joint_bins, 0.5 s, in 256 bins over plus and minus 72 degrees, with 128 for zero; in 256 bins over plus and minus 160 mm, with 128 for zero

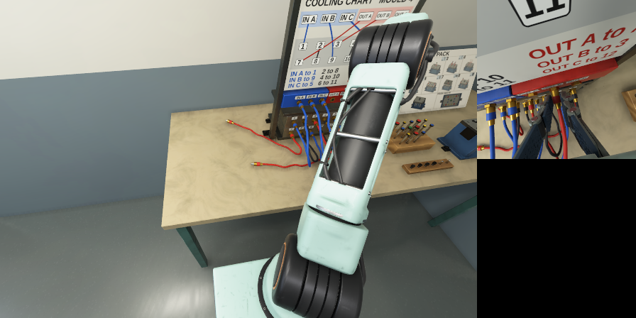R joints 30 48 -24 62 41 60 -61, 609 -424 228, 42 0 -91, 0 -100 0, 18. Torso joints 408. Base. Head -9 50. Camera -4 123 689, 63 -10 -77, -16 -99 0

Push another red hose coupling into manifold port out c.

128 123 127 133 127 129 127 46 128 128 128 128 128 128
